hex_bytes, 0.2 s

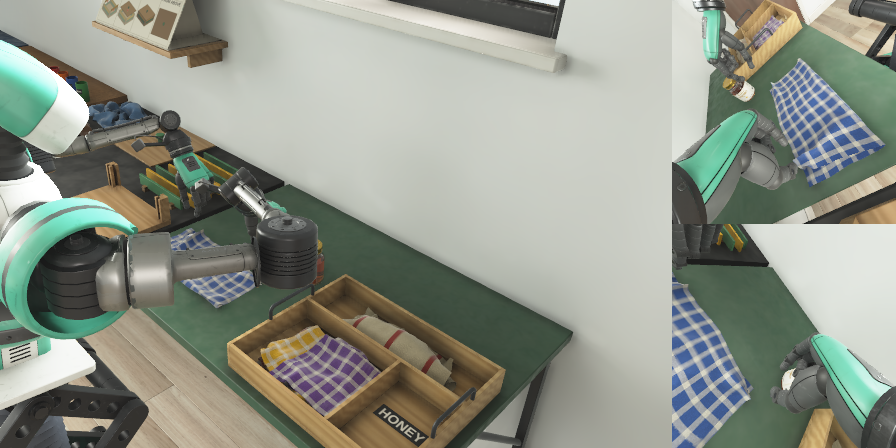R -134 777 1186, 5 100 -1, 38 -1 93, 16, tips 15 25 124, 15 68 125, 7 43 74, -10 40 66, -21 39 60. L -333 793 1353, -5 100 6, -71 -8 70, 16, tips 15 -25 124, 15 -69 126, 6 -43 74, -10 -41 66, -22 -39 60. Base. Camera 888, 2 52 85, 100 -5 0

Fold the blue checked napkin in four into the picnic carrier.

7F48087B080080D7AFD508008008008008008008008008008008008008008008008177EC7C582580B804D48800800800800800800800800800800800800800800800800800800
